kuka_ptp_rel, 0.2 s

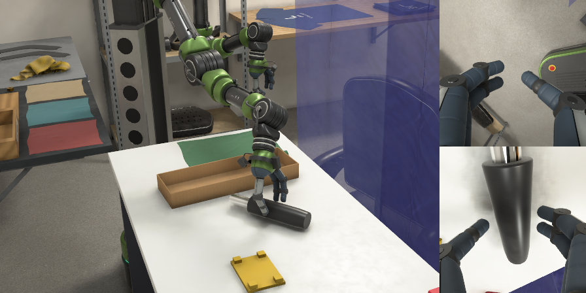R joints 42 39 49 -36 -64 -101, 557 -710 833, 19 -7 -98, 30 95 0, 61, tips 0 -39 145, 12 39 146, -12 39 147. L joints -28 -10 124 17 -112 101, 362 102 868, 18 38 -91, -37 -83 -42, 22, tips 0 20 145, 12 -19 147, -12 -19 147. Torso joints 626. Base. Camera 830 -1997 1604, -28 87 -42, 96 28 -5

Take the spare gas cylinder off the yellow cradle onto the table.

R: PTP_REL {A1 0.10, A2 0.51, A3 -2.45, A4 -0.56, A5 1.62, A6 1.20}
R: GRIP(63.6)
L: GRIP(22.4)
